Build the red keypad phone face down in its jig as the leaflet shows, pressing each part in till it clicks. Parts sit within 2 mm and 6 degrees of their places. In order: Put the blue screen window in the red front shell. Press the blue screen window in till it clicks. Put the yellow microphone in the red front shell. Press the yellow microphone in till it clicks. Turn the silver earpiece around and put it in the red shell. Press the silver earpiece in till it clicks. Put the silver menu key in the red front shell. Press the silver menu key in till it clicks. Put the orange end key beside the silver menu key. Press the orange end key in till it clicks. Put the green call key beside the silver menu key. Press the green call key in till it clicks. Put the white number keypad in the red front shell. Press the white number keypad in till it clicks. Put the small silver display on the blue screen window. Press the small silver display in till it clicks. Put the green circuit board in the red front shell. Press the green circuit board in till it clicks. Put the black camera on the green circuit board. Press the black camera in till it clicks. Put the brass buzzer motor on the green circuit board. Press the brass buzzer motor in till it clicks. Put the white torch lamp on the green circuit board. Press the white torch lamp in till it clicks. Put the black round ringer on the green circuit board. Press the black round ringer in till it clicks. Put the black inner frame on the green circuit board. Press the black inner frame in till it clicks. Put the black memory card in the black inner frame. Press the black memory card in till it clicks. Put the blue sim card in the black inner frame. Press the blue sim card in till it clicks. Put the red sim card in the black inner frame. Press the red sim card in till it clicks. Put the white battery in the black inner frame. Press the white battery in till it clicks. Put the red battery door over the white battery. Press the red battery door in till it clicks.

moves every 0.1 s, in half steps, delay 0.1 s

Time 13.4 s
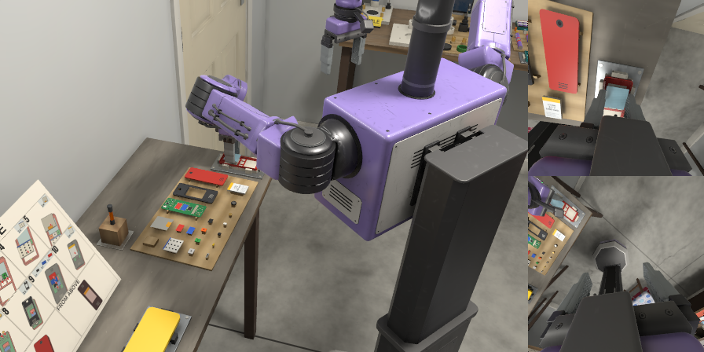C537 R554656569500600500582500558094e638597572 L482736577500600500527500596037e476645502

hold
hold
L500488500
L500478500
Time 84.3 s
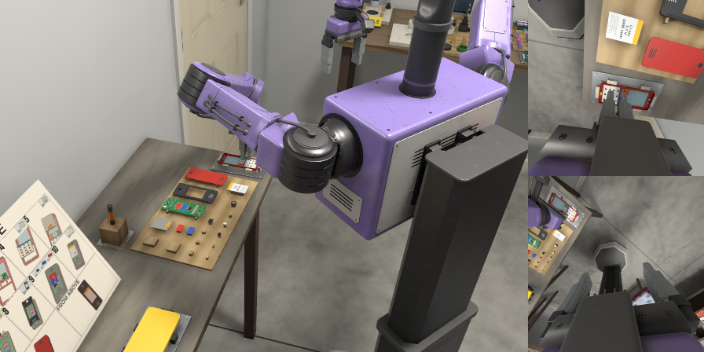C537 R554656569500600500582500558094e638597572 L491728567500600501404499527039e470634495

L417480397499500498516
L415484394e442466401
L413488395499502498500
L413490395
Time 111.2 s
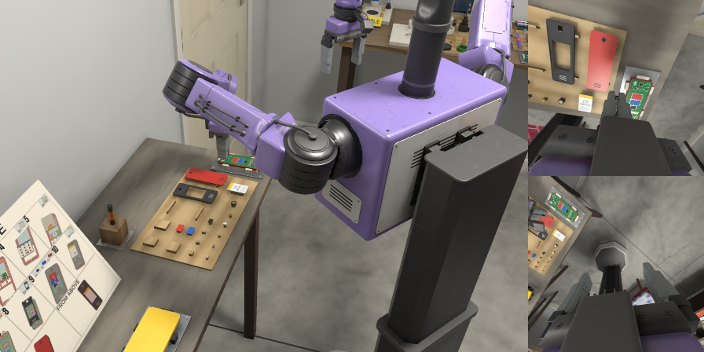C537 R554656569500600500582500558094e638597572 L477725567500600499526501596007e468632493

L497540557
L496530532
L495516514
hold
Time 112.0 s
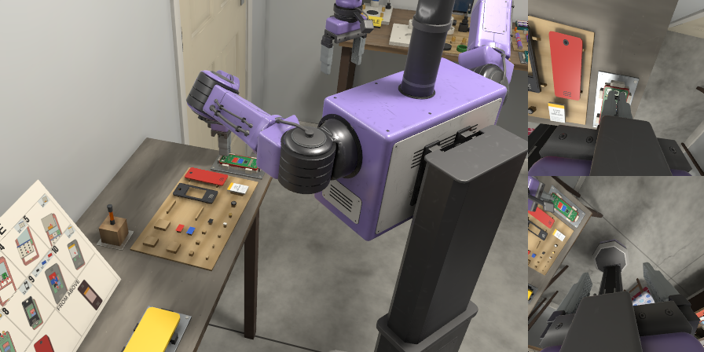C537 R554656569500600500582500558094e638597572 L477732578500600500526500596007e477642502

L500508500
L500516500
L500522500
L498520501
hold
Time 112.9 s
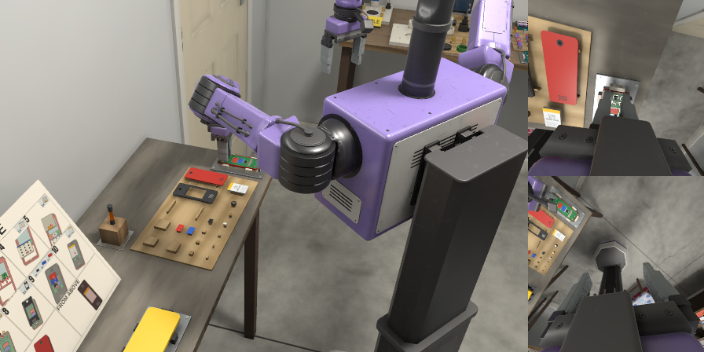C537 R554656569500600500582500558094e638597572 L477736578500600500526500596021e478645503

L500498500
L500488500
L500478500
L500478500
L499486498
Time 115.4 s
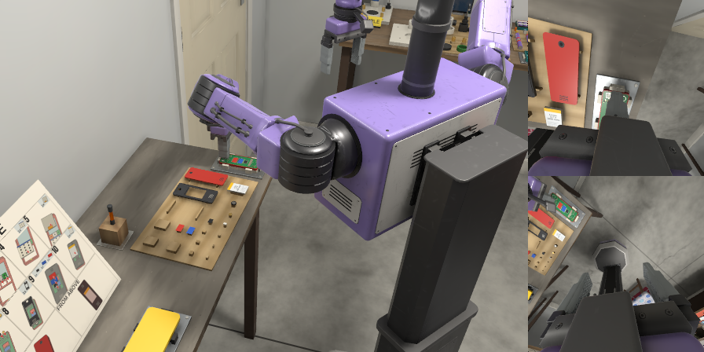C537 R554656569500600500582500558094e638597572 L476735579500600500526500596000e477644503

L503448440500500500526
L503448406
L504458383
L507468371499502498500
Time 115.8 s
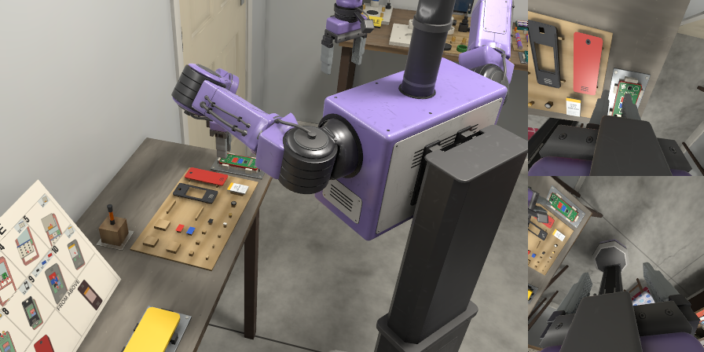C537 R554656569500600500582500558094e638597572 L477726569499600500526500596026e470635496

L510476366499504498500
L514484363
L518492365497504500500
L523506369
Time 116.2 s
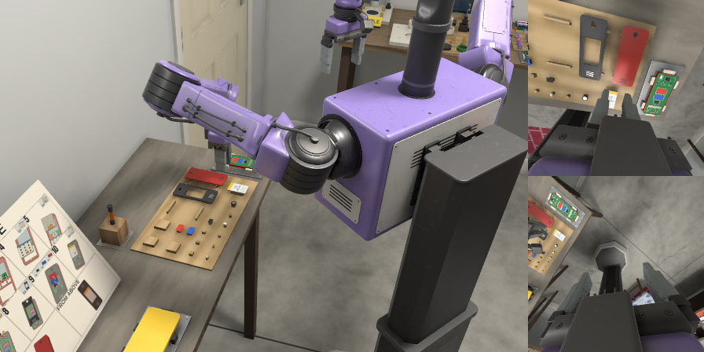C537 R554656569500600500582500558094e638597572 L479722543500600501528499596026e458624474

L526520374497504500500
L526532384
L523540399
L517546425
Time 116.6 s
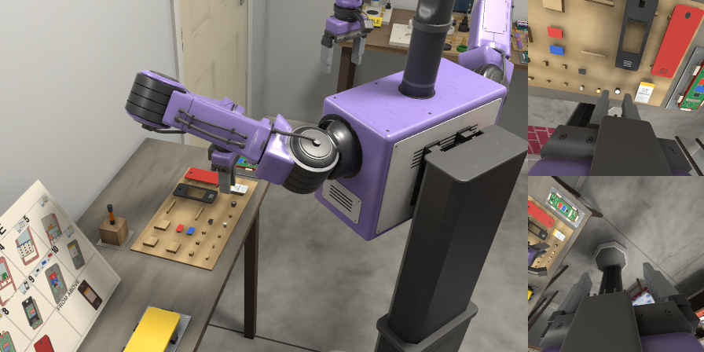C537 R554656569500600500582500558094e638597572 L483726523500600500530500595026e454623461

L512550449
L507538472
L502520489
hold
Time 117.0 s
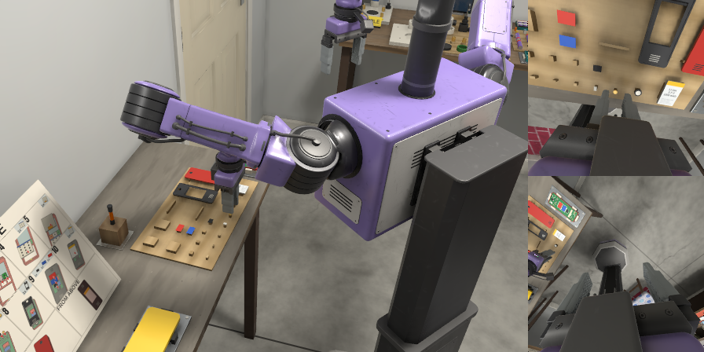C537 R554656569500600500582500558094e638597572 L484733517500600500530500595026e453626459

hold
hold
L500508500500500500497
L500518500
L500526500500500500497
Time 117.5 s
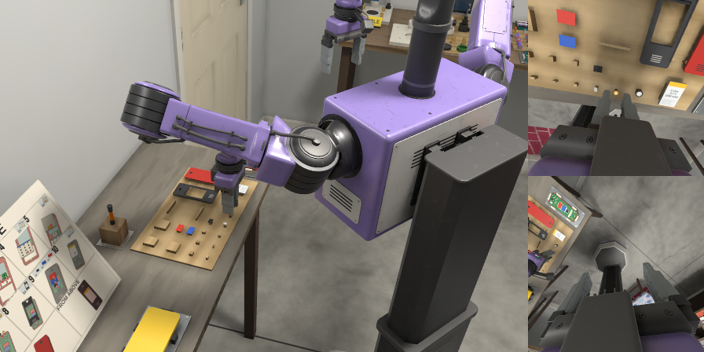C537 R554656569500600500582500558094e638597572 L484734517500600499530501595023e453627460

L498526501
L500520500
hold
hold
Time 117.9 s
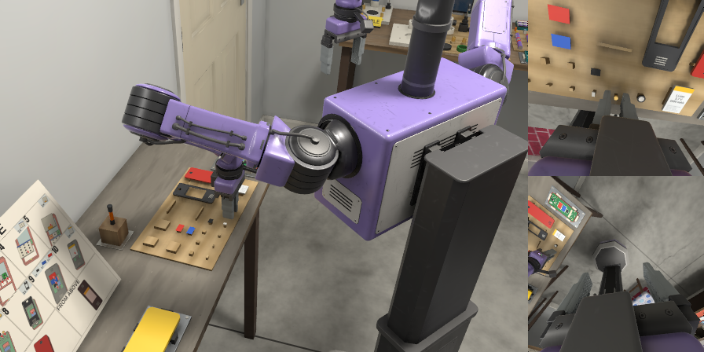C537 R554656569500600500582500558094e638597572 L484738517500600499530501595020e453629461

L500500500500500500497
hold
L500500500500500500497
hold
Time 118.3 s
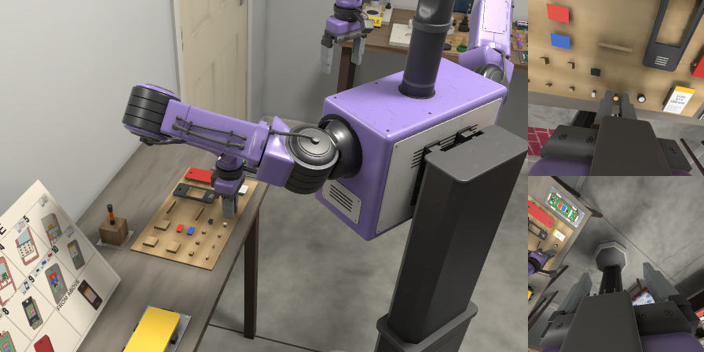C537 R554656569500600500582500558094e638597572 L484738517500600499530501595014e453629461

L500500500500500500497
hold
L500500500500500500497
hold
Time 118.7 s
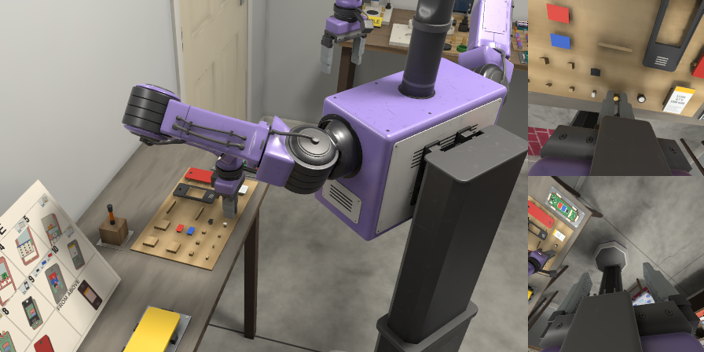C537 R554656569500600500582500558094e638597572 L484738517500600499530501595008e453629461

L500500500500500500497
hold
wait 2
L500484500
L498468504
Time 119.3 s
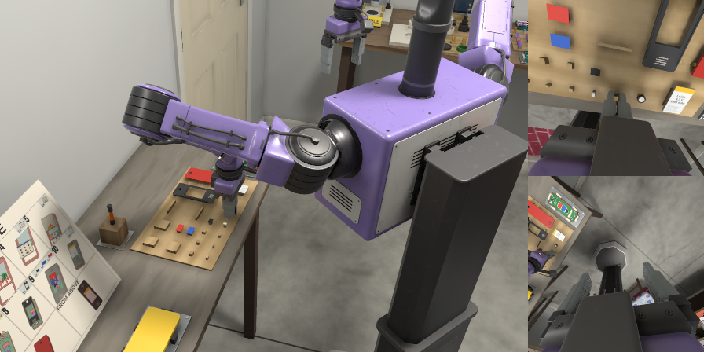C537 R554656569500600500582500558094e638597572 L484738517500600499530501595007e453629461

L495444524
L490430547
L483432582
L478444608500500500500
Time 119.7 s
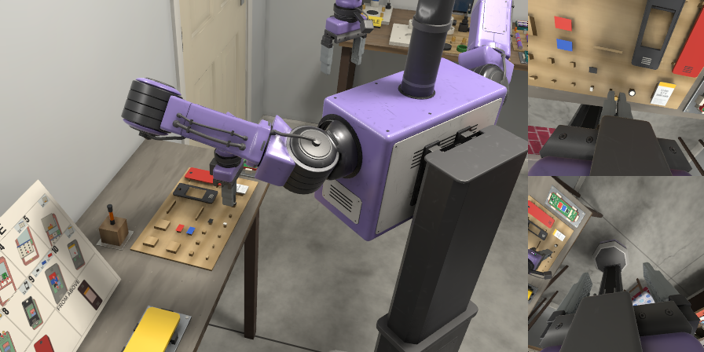C537 R554656568500600500582500558094e638597572 L483727523500600500530500595007e454624461

L475462628500498500500
L476476637
L483492639502496499500
L489502640
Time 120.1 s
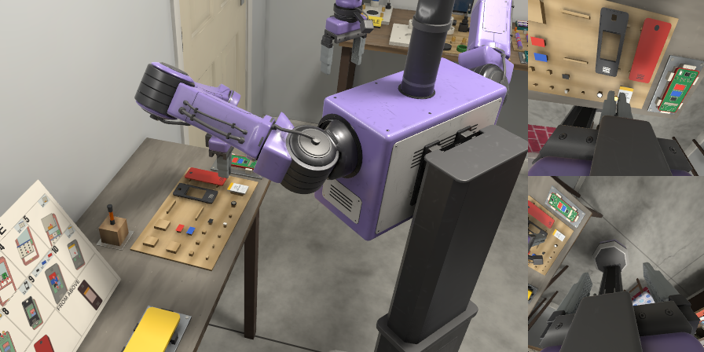C537 R554656569500600500582500558094e638597572 L478722545500600499529501596007e459624476

L493514639503496500500
L493520636
L496528627501498502500
L499532613501498502500
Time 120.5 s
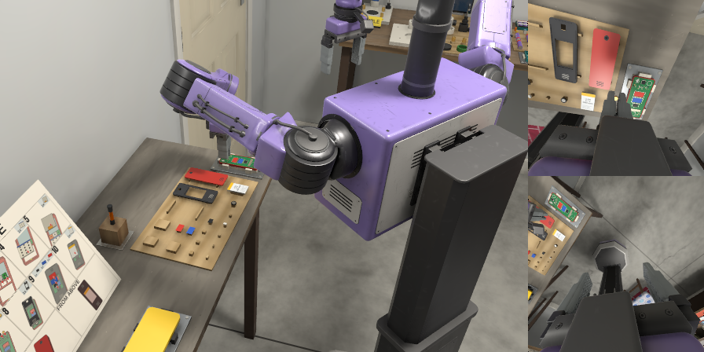C537 R554656569500600500582500558094e638597572 L477725568500600499527501596007e469633494

L499538590
L500542564
L499532536
hold
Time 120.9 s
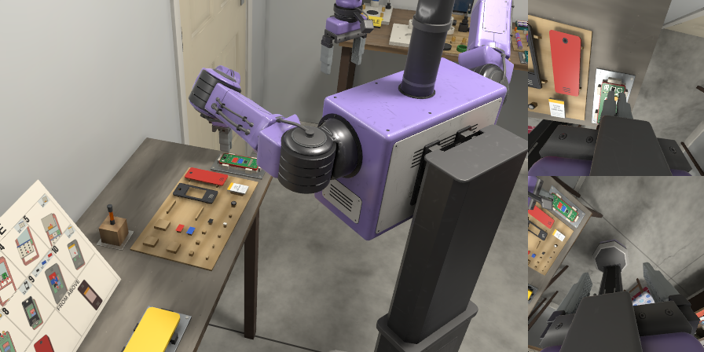C537 R554656569500600500582500558094e638597572 L478731581500600499526501596007e480643504

hold
L497502500
hold
hold
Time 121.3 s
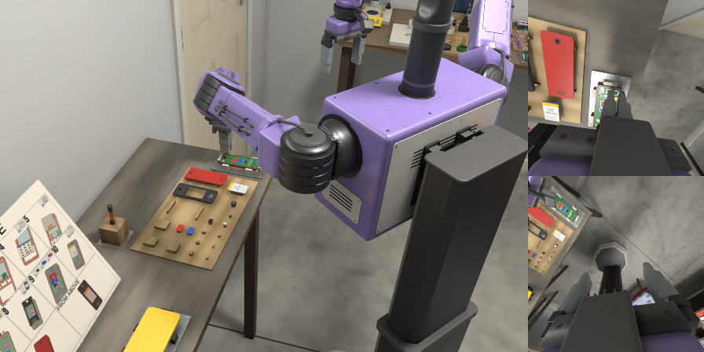C537 R554656569500600500582500558094e638597572 L477732582500600500526500597007e480644505

L500510500
L500518500
L500522500
L500518500
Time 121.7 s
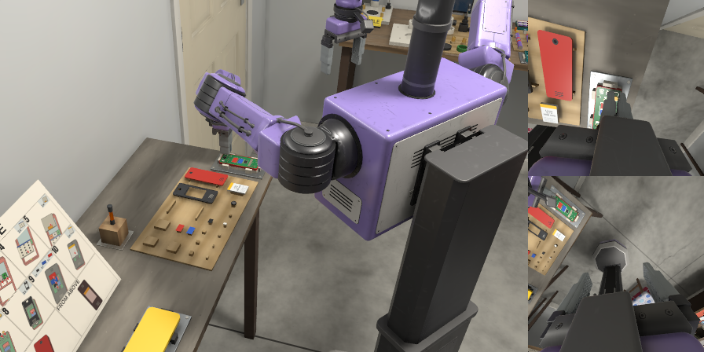C537 R554656569500600500582500558094e638597572 L477734582500600500526500596007e481646505

L500512500
L500506500500500500514
L500502500
hold
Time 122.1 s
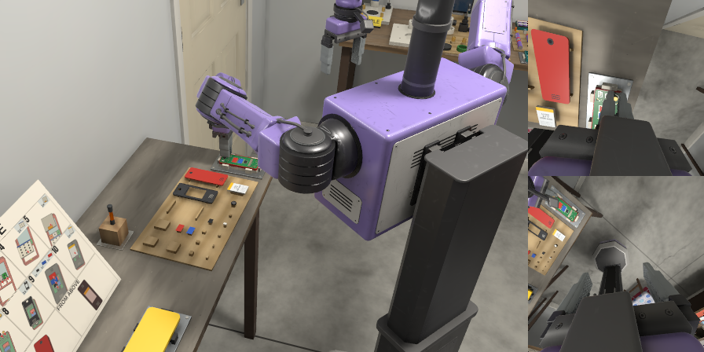C537 R554656569500600500582500558094e638597572 L477736582500600500526500596021e481647505

hold
L500498500
L500488500
L500476500
L500476500
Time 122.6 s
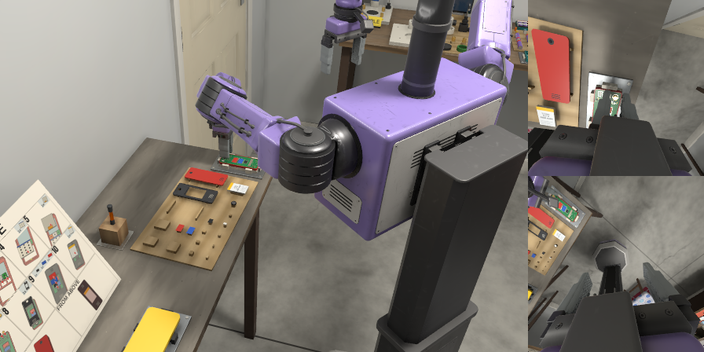C537 R554656569500600500582500558094e638597572 L477734582500600500526500596021e481646505

hold
hold
L500500500
hold
L500500500500500500479
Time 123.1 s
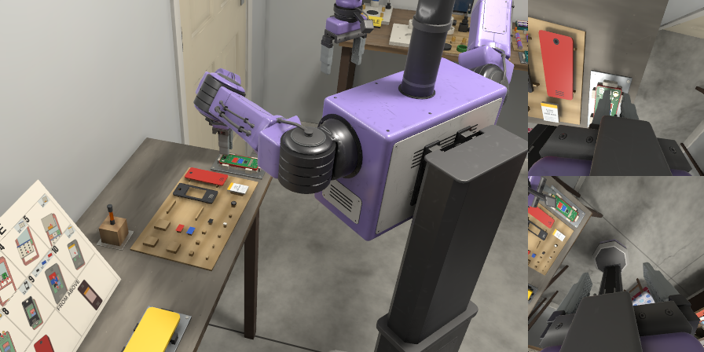C537 R554656569500600500582500558094e638597572 L478732582500600500526500596021e480645505

hold
L502502499
L502508499
L502514499
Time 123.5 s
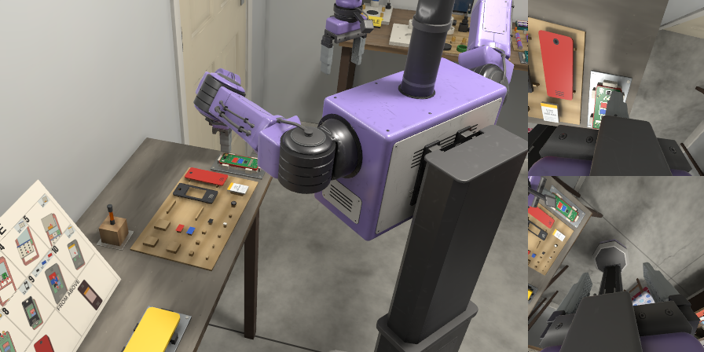C537 R554656569500600500582500558094e638597572 L478733582500600500526500597000e480645505

L500516500
L500518500
L500520500
L500524500
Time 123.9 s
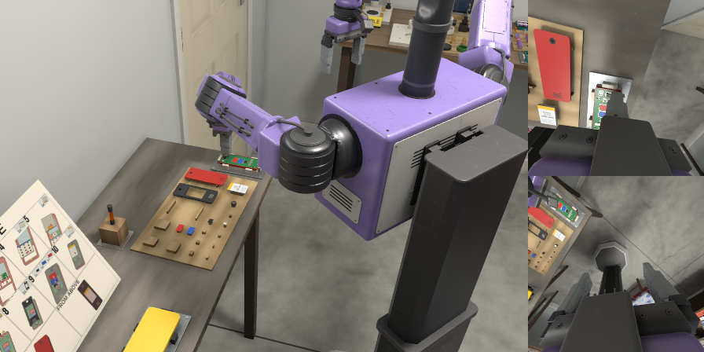C537 R554656569500600500582500558094e638597572 L478735582500600500526500596000e481647505

L499518498
L499518498
hold
hold
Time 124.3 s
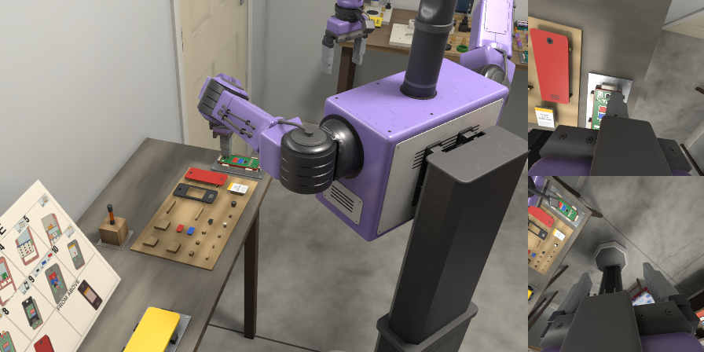C537 R554656568500600500582500558094e638597572 L478736582499600501526500597000e481648505

hold
L500506500
L500494500
L500484500
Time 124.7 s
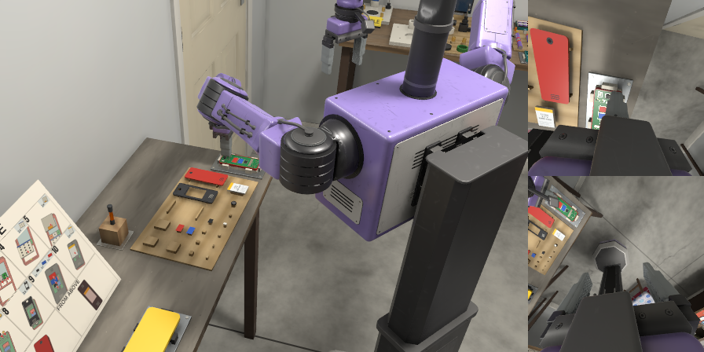C537 R554656568500600500582500558094e638597572 L478736582500600500526500596000e481647505

L499468496
L492446476
L486432451500500500526
L477430418
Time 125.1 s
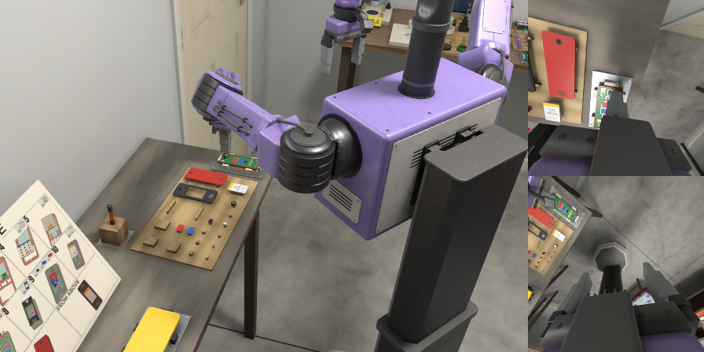C537 R554656569500600500582500558094e638597572 L477729579500600500526500596016e476640502

L475442392
L482458371
L494474363499502498500
L507488361e446450393
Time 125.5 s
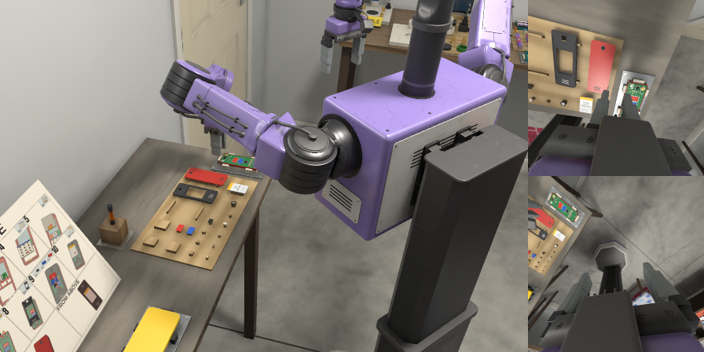C537 R554656569500600500582500558094e638597572 L473721563499600501526500596026e466630490

L516500359499504498500
L521512360
L524520361497504500500
L524528363
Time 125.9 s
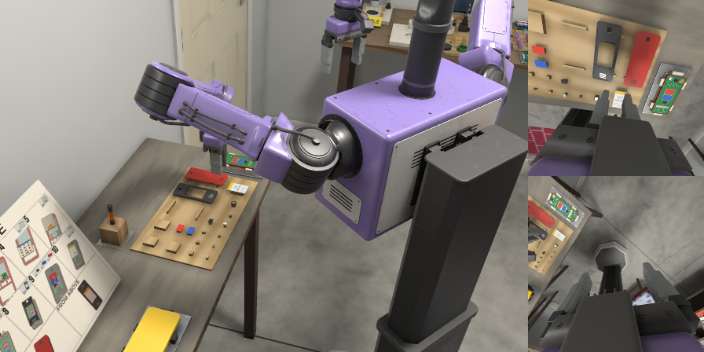C537 R554656569500600500582500558094e638597572 L476721536500600501528499596026e456623467

L522532367
L520538379
L519540391
L516544414
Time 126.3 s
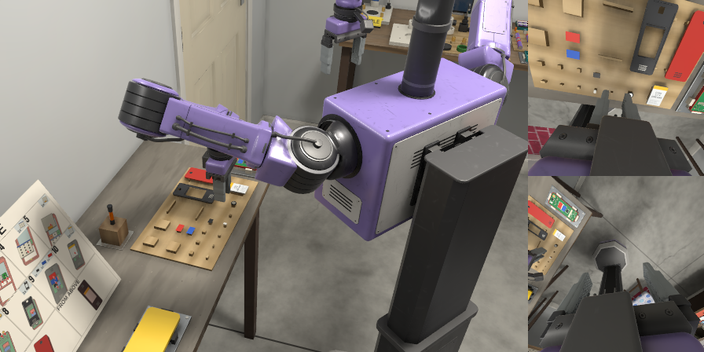C537 R554656569500600500582500558094e638597572 L480727516500600500529500596026e453623453

L512544439
L507532465
L504518485
L500504497500502500500
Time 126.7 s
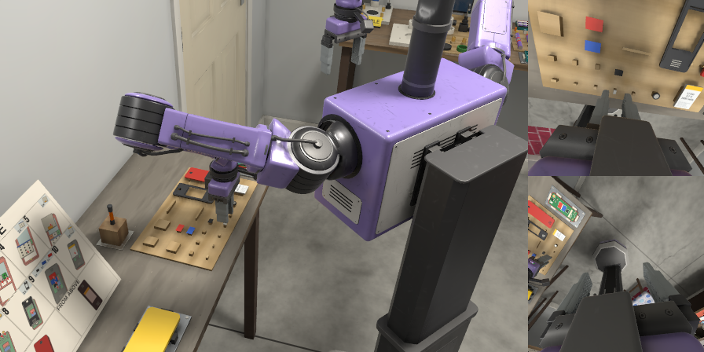C537 R554656569500600500582500558094e638597572 L481733507500600500529500596026e452626449

hold
L500500500
L499502498500500500497
L499510498500498500500
